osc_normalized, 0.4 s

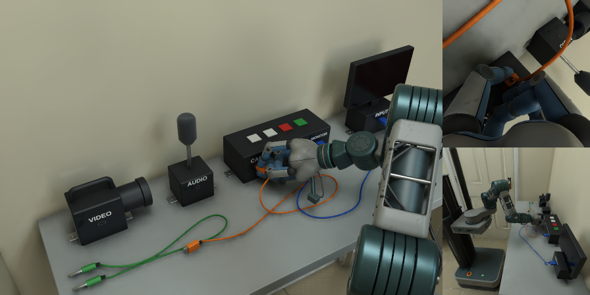R 657 61 60, 66 64 -40, 32 25 91, 2, tips 0 -20 160, -15 0 129, 0 2 148, 22 0 97. Base. Camera -98 526 785, 72 -34 -60, -44 -90 -2

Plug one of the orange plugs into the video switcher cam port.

[0.037, -0.001, 0.001, 0.000, 0.000, 0.000, 1.00, 0.000, 0.000, 0.000, 0.000, 0.000, 0.000, 0.000, 0.000, 0.000, 0.000, 0.000, 0.000, 0.000, 0.000, 0.000]
